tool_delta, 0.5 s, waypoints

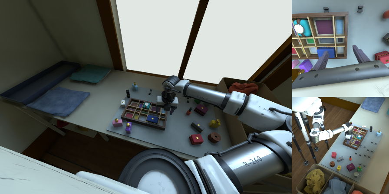R 114 510 341, -1 100 0, 100 1 -8, 76. Base. Camera 621, 0 74 68, 100 0 0

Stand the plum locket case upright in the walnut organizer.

R564693499499501436500 B500500500
